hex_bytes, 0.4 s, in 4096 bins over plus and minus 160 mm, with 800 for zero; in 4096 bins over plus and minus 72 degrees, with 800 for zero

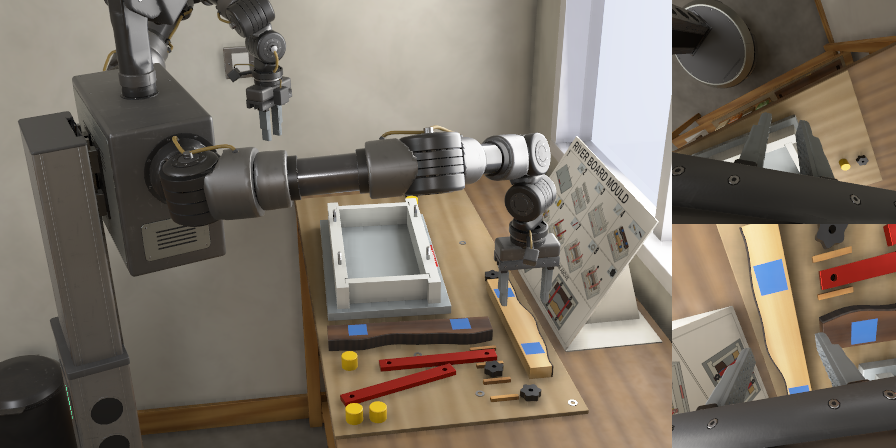R 321 920 1481, 0 100 0, -99 0 -10, 68. L -176 767 1985, 0 100 0, 56 0 83, 29. Base. Camera 1904, -2 45 89, 100 4 0

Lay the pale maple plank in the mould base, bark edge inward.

6D27B9AD37FD7FF801626800800800800800800BD2800800800
